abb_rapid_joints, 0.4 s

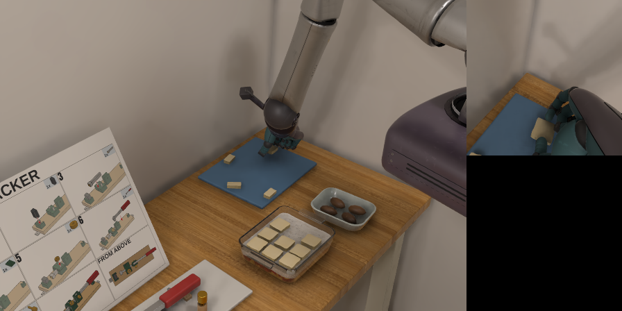R joints -1 80 7 86 68 -40 8, 604 -31 29, 33 10 -94, 29 -96 0, 15, tips 17 25 106, 17 67 108, 6 44 68, -10 41 61, -21 40 55. Torso joints 932. Camera -406 953 935, 63 -54 -55, -64 -77 3
MoveAbsJ [-1.4,80.2,6.9,86.1,67.9,-40.3,8.2], vmax, fine, tool0;
g_MoveTo 15.2;
Set_thumb [17.0,25.1,106.1];
Set_index [17.2,67.0,107.8];
Set_middle [6.2,43.8,68.2];
Set_ring [-10.0,41.3,61.0];
Set_little [-21.4,40.2,55.4];
Set_torso [931.9];

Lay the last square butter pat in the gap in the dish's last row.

MoveAbsJ [-5.8,70.9,10.2,101.8,70.2,-47.0,15.1], vmax, fine, tool0;
g_MoveTo 12.9;
Set_thumb [16.8,25.4,105.5];
Set_index [17.2,64.0,106.7];
Set_middle [6.2,43.8,68.3];
Set_ring [-10.1,41.5,60.8];
Set_little [-21.1,40.2,55.4];
